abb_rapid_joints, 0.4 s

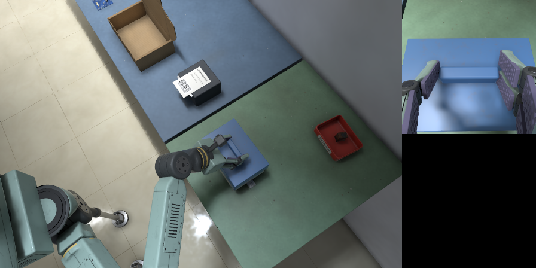R joints 76 102 -74 133 -111 65 60, 738 -25 125, 73 8 -67, 11 -99 0, 69. Torso joints 538. Base. Camera 583 -269 992, 9 36 -93, 90 -43 -8
MoveAbsJ [76.5,102.2,-74.5,132.7,-110.6,65.3,60.3], vmax, fine, tool0;
g_MoveTo 69.1;
Set_torso [538.1];
Set_base [0.0,0.0,0.0];

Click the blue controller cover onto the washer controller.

MoveAbsJ [76.5,101.0,-76.8,133.7,-113.3,64.8,61.4], vmax, fine, tool0;
g_MoveTo 58.4;
